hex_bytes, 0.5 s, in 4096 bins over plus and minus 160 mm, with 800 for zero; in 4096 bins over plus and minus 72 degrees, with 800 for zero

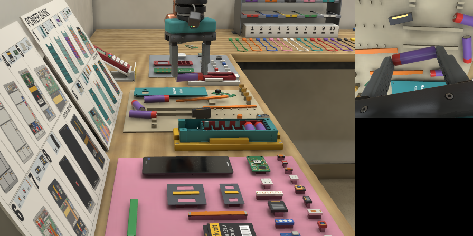R 31 280 1209, 0 100 0, -95 0 -31, 64. Camera 1208, 0 31 95, 100 -1 0

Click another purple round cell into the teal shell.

D947E189C8017FA3B082C
